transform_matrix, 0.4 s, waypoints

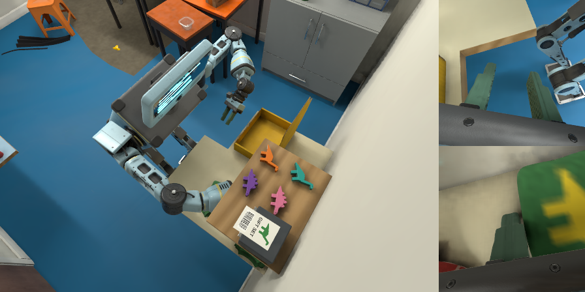R 774 -74 784, 64 1 -77, 0 -100 -1, 0. L 298 219 815, -5 -80 -60, -88 32 -35, 40. Base. Camera 742 -372 1936, -30 35 -89, 80 60 -3
right matrix: 0.767 -0.002 0.642 0.774 -0.009 -1.000 0.008 -0.074 0.642 -0.012 -0.767 0.784; gripper: 0.000
left matrix: -0.470 -0.881 -0.046 0.298 -0.515 0.316 -0.797 0.219 0.717 -0.351 -0.602 0.815; gripper: 0.040
base: 0.000 0.000 0.000

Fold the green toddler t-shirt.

right matrix: 0.767 -0.001 0.642 0.774 -0.008 -1.000 0.009 -0.068 0.642 -0.012 -0.767 0.789
